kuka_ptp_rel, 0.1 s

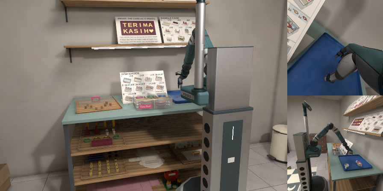R joints 6 37 107 -2 6, 660 -41 105, 2 6 -100, 98 -18 1, 50, tips 15 2 125, 15 91 126, 6 43 74. Torso joints 645. Base. Camera -1102 785 466, 94 -25 -22, -26 -96 -3

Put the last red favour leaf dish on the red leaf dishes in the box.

PTP_REL {A1 1.68, A2 1.59, A3 -3.28, A4 2.08, A5 -0.58}
GRIP(50.4)
